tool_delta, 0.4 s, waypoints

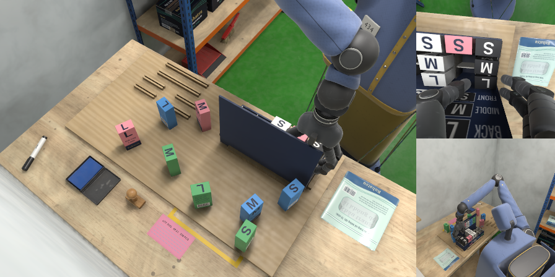R 236 862 443, -5 100 -8, 81 -1 -58, 61, tips 0 -43 177, 15 41 178, -15 41 178. Base. Camera 1916, -4 86 51, 100 5 0

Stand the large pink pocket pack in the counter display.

R484494369500501504505t500497500i500503500m500503500 B500500500
